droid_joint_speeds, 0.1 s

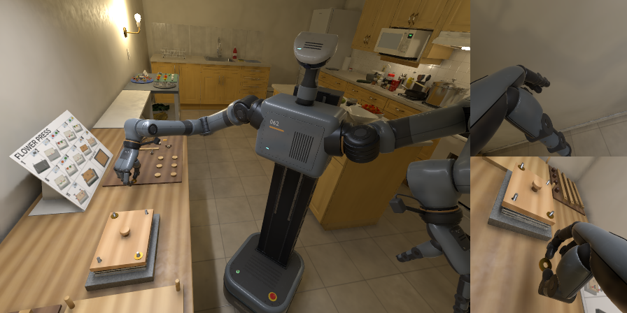R joints -11 55 21 110 71 -73 -19, 479 -485 961, 0 0 -100, 93 37 0, 8, tips 17 28 108, 25 61 109, 6 44 66, -13 41 59. L joints 61 136 -60 130 -97 72 -99, 379 443 1116, -1 0 -100, -50 -87 1, 96, tips 17 13 122, 29 -106 123, 6 -107 125, -18 -107 121. Torso joints 693. Camera 839 223 1548, -72 -45 -53, -57 82 8

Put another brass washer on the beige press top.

[0.86, 0.09, -0.75, -0.32, -0.09, 0.00, 0.14, 1.00, 0.000, 0.000, 0.000, 0.000, 0.000, 0.000, 0.000, 0.000, 0.000, 0.000, 0.000, 0.000, 0.00, -0.01, 0.00, 0.00, 0.00, 0.00, 0.00, 0.00, 0.000, 0.000, 0.000, 0.000, 0.000, 0.000, 0.000, 0.000, 0.000, 0.000, 0.000, 0.000, 0.000]
